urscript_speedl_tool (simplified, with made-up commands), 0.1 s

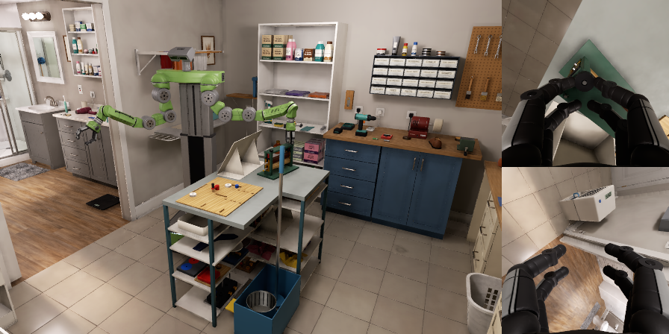R -1138 630 2171, -56 70 -44, -55 -71 -44, 53, tips 19 -34 146, 18 35 146, -18 35 146, -18 -34 146. L 292 687 2358, 0 100 0, 5 0 -100, 23, tips 19 18 147, 18 -21 147, -18 -13 144, -18 11 144. Base. Camera 896, 0 35 94, 100 -1 0

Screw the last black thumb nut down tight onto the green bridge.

right: speedl(in_tool([0.000, 0.000, 0.000, 0.00, 0.00, 0.00]), a=5)
right: rq_move(147)
right: set_thumb([0.000, 0.000, 0.000])
right: set_index([0.000, 0.000, 0.000])
right: set_middle([0.000, 0.000, 0.000])
right: set_ring([0.000, 0.000, 0.000])
left: speedl(in_tool([-0.001, -0.021, 0.000, 0.00, 0.00, 1.04]), a=5)
left: rq_move(239)
left: set_thumb([0.002, 0.039, 0.015])
left: set_index([-0.010, -0.040, 0.020])
left: set_middle([0.000, 0.000, 0.000])
left: set_ring([0.000, 0.017, 0.002])
set_base([0.000, 0.000, 0.00])
